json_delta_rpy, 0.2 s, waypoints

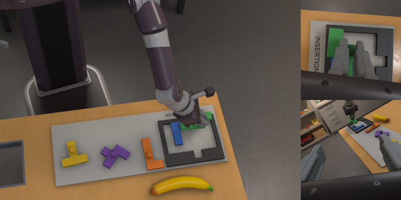R 275 -208 263, 50 86 -14, 84 -52 -18, 94. L 566 338 87, 15 54 -83, 96 -28 -1, 14. Camera 1119 -121 1414, -44 21 -87, 34 94 6

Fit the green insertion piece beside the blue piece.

{"right": {"position": {"x": 0.0, "y": -0.4, "z": -0.2}, "rotation": {"roll": 0.0, "pitch": -0.1, "yaw": 0.0}}, "left": {"position": {"x": 2.3, "y": 5.1, "z": -17.0}, "rotation": {"roll": 0.8, "pitch": -0.5, "yaw": 2.6}, "grip": 0.00}}
